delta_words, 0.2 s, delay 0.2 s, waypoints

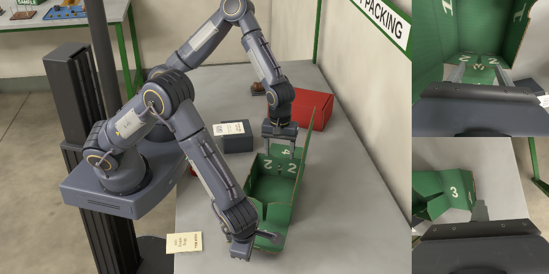R 61 913 799, 12 93 35, -31 37 -87, 0. L 194 883 1180, 2 100 0, -94 2 33, 70. Base. Camera 986, -3 56 83, 100 6 0

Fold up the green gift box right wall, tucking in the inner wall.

R right 13 down 4 away 38 tipaway 10 tipright 3 open 1 L left 2 down 10 away 1 tipaway 0 open 1 B499500500
